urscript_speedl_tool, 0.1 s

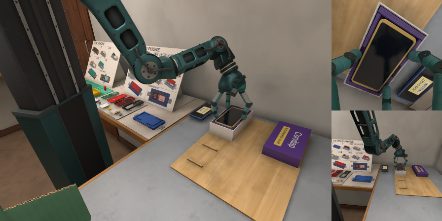R 219 357 606, 0 100 0, -73 0 69, 93, tips 0 -59 153, 45 26 152, -45 26 153. Base. Camera 1276, -4 48 87, 100 7 0

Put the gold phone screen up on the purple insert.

speedl(in_tool([0.000, 0.000, 0.000, 0.00, 0.00, 0.00]), a=5)
rq_move(85)
set_thumb([0.000, 0.024, 0.000])
set_index([0.000, 0.000, 0.000])
set_middle([0.000, 0.000, 0.000])
set_base([0.000, 0.000, 0.00])
